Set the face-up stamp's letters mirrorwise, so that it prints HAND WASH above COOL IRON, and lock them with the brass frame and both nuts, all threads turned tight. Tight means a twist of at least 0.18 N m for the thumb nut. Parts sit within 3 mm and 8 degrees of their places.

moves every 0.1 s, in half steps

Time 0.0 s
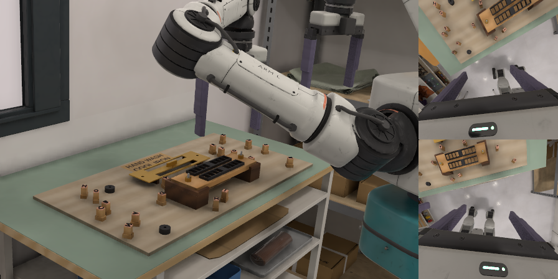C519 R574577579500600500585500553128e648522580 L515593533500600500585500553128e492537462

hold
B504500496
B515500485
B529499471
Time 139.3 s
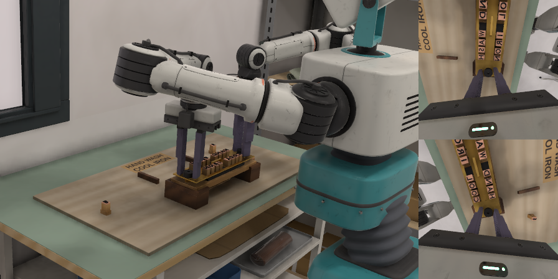C519 R530637620500600500440500580032e595558657 L495636573500600500595500469032e471557503

R500500500500382500500e499506501 L500500500500382500500e503490503
R500500500500382500500 L500500500500382500500
R500500500500382500500 L500500500500382500500
R501502501500382500500e501506501 L500500500500382500500e501490499
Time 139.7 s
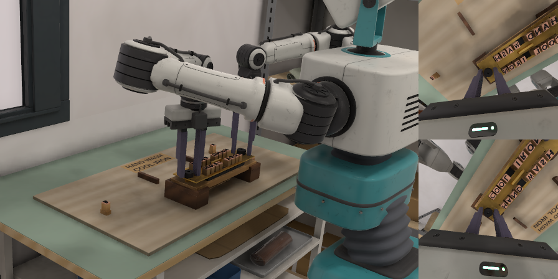C519 R531637619500600500400500503032e595560657 L495636573500600500584500555032e471556503

R499500501501382501500 L500500500500382500500
R500500500501382501500 L500500500500382500500
R500500500500384500500e500506500 L500500500500384500500e501488499
R500500500500390500500 L499500501500390500500
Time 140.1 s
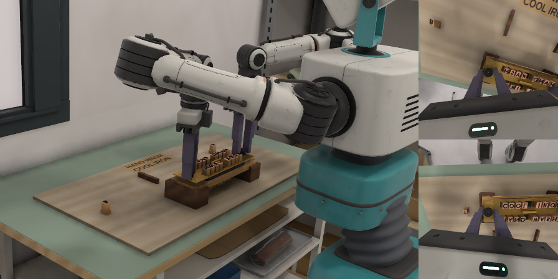C519 R531637620500600500435500424032e595562657 L495637573500600500510500600032e471554503

R500500500500404500481 L500498500500404500481
R500500500500442500500 L500500500500442500500
R500500500500480500500 L500500500500480500500
hold
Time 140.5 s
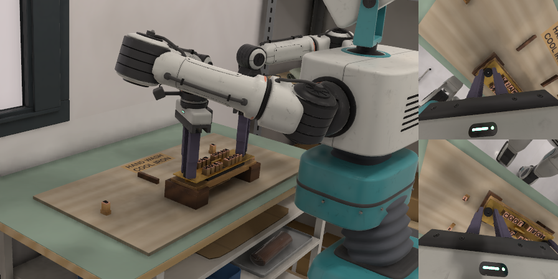C519 R531637620500600500476500403025e595563657 L495636573500600500464500593025e472553504

hold
hold
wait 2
R500500500500538500500e499494499 L500500500500538500500
R500500500500576500500 L500500500500576500500
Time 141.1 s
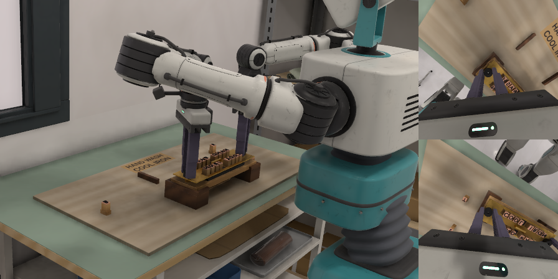C519 R531637620500600500465500406025e595562657 L495636573500600500475500597025e471553504

R500500500500598500500e500492500 L500500500500598500500e500504500
R500500500500612500500 L500500500500612500500
R500500500500618500500e499494499 L500500500500618500500
R500500500500618500500 L500500500500618500500
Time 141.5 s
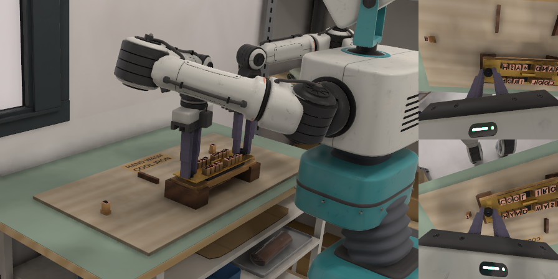C519 R531637620500600500408500461025e595561657 L495636573500600500553500585025e471555503

R500500500500618500500e501490499 L500500500500618500500e499506499
R500500500500618500500 L500500500500618500500
R500500500500618500500e503488500 L500500500500618500500
R500500500500618500500 L500500500500618500500
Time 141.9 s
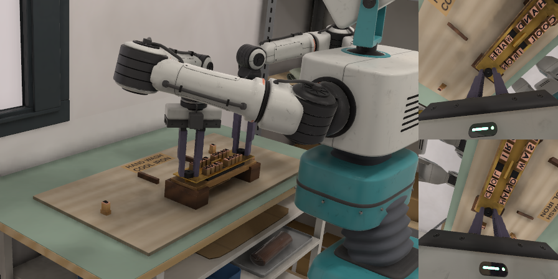C519 R531637620500600500412500547025e595559657 L495636573500600500599500511025e471557503

R500500500500618500500 L500500500500618500500e500502500
R500500500500618500500 L500500500500618500500
R500500500500618500500e501488499 L500500500500618500500
R500500500500618500500 L500500500500618500500
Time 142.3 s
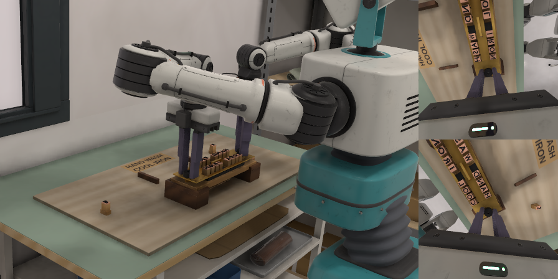C519 R531637620500600500482500598025e595557657 L495636573500600500571500430025e471558503

R500500500500618500500 L500500500500618500500
R500500500500618500500e498488496 L500500500500618500500e499504501
R500500500500620500500 L500500500500620500500
R500500500500620500500 L500500500500620500500
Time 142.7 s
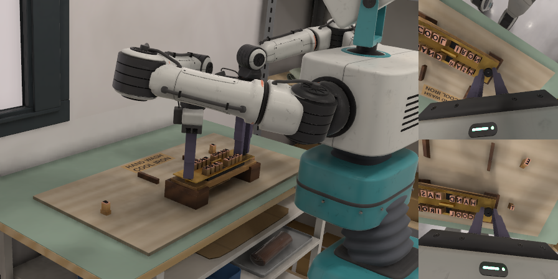C519 R531637620500600500566500576025e595555656 L495636573500600500489500401025e470560503

R500500500500618500500e498486496 L500500500500618500500e500502500
R500500500500616500500 L500500500500616500500
R500498500500606500500 L500500500500606500500
R499498501500590500500e498488496 L501500499500590500500e500502500
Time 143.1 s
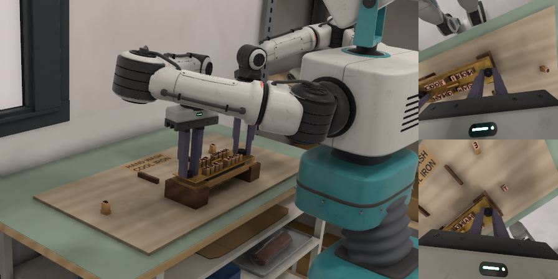C519 R531637619500600500600500502024e595553655 L495637573500600500419500442024e470561503

R499498501500556500500 L501500499500556500500
hold
hold
L501500501500504500500
R499498499500504500516 L501500501500504500516
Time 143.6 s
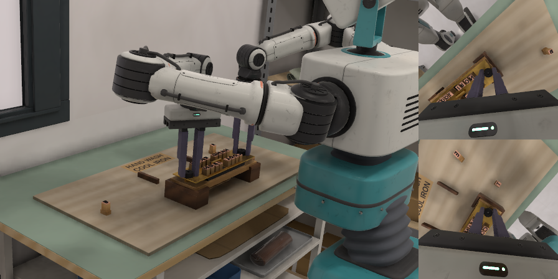C519 R531637620500600500598500479024e595552655 L495637573500600500408500462024e470561503

hold
hold
L500500500
R500500500
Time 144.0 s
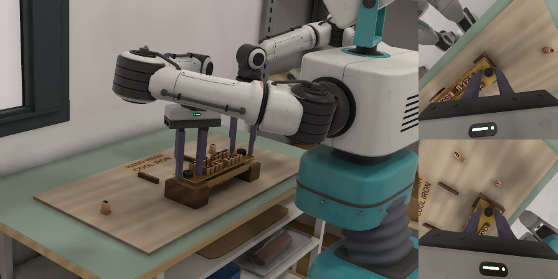C519 R531636619500600500597500477040e594551655 L495636573500600500407500463040e470561503

hold
hold
R501498501500498500500 L500496500500498500500
R503494500500496500500 L499492499500496500500
R504478501 L497478497
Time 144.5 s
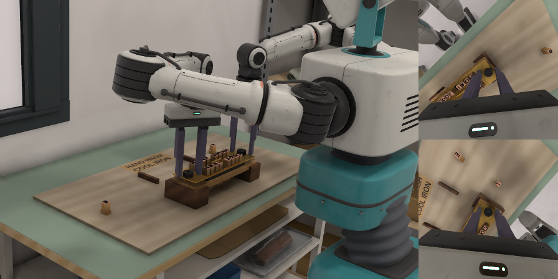C519 R531635620500600500598500479040e595551655 L495635573500600500408500462040e470561502

R506464505500502500500 L495464493500496500500
R518456522500508500500 L486454477500490500500
R533452538500512500540 L474452457500484500540
R550450555500518500540 L460452437500476500540
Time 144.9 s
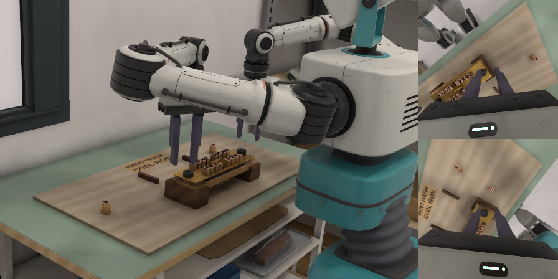C519 R536625626500600500596500472040e602548657 L491625566500600500412500453040e470557495

R560452568500524500540e586484518 L452454422499470499540e509488409
R560462568500524500540e581488514 L454460423500472500540e515492414
R553474558500520497540e567496509 L460472434499476501531e515500430
R533486538500512497522 L474486457497484500500
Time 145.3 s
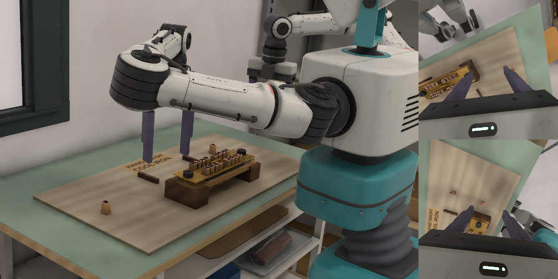C519 R548618639500600500590500457090e619546660 L482618550500600501423500437090e473556477

R515494519501506499500 L486496479497492500500
R505498507 L493500493
L497500497500498500500
hold
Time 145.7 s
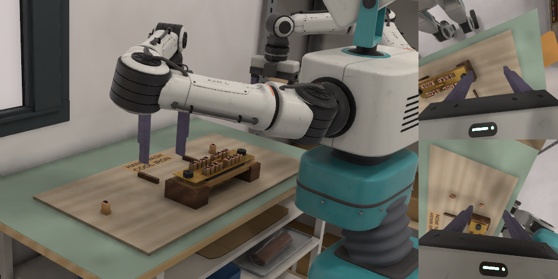C519 R549617641500600500589500455090e622546660 L480617549500600500424500435090e474557474

hold
hold
hold
hold
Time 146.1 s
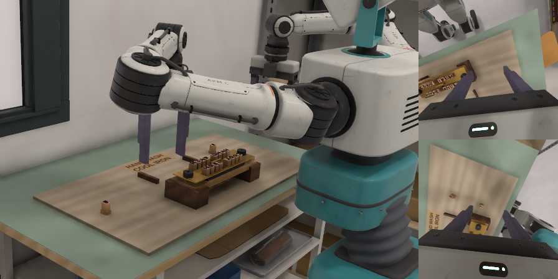C519 R549617641500600500589500455090e622546660 L480617549500600500424500435090e474557474

hold
hold
hold
hold
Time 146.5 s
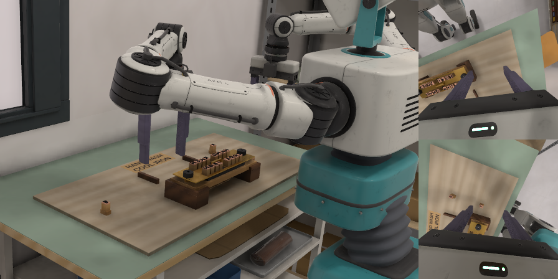C519 R549617641500600500589500455090e622546660 L480617549500600500424500435090e474557474

done
